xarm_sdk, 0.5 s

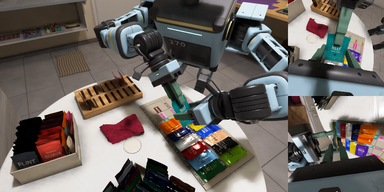R 581 146 183, 21 68 -71, -22 -67 -71, 19. L 590 178 162, -22 -68 -70, -95 31 0, 63. Base. Camera 991 267 570, -64 -39 -66, -52 85 0
right.set_servo_cartesian([581.0, 146.2, 183.2, -135.1, 0.5, -17.4])
right.set_gripper_position(149)
left.set_servo_cartesian([590.0, 177.7, 161.8, -179.7, -45.7, -108.3])
left.set_gripper_position(490)
base.move(0.0, 0.0, 0.0)

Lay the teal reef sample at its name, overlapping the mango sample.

right.set_servo_cartesian([573.9, 100.6, 199.7, -138.0, -2.3, -13.4])
left.set_servo_cartesian([588.1, 179.4, 144.8, -184.3, -41.3, -100.6])
left.set_gripper_position(467)
base.move(0.1, 0.1, 0.0)
